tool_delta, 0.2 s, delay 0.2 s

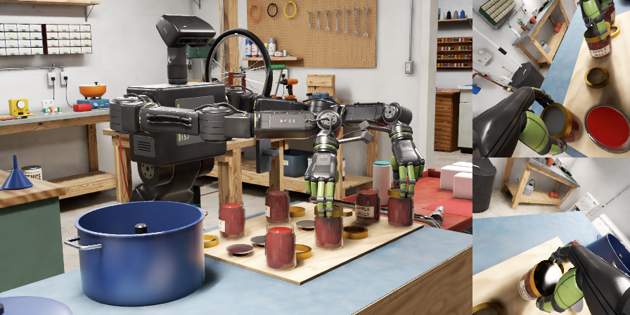R 219 396 1485, 0 100 0, -29 0 -96, 69, tips 15 4 125, 24 89 125, 6 88 125, -10 43 56, -22 42 51. L 447 394 1655, -1 100 0, -4 0 100, 70, tips 15 -4 124, 24 -88 125, 6 -88 125, -10 -40 58, -22 -40 53. Base. Camera 1383, 0 17 98, 100 3 0

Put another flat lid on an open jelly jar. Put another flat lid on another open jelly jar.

R471506471500500471527t500485499i500515499m500517500r500498506l500498505 L518505457500500497526t500514499i500484499m500483500r500501504l501502503 B500500500
